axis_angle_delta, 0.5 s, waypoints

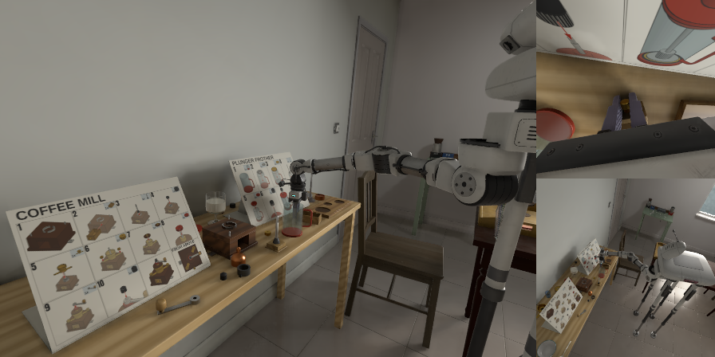R 828 -322 18, 0 1 -100, 6 -100 -1, 14. Base. Camera 446 849 490, 40 -88 -24, -91 -42 3

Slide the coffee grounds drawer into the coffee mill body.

position: -0.2 1.6 6.9; rotation: -0.01 -0.01 1.00 14.8; gripper: 0.0
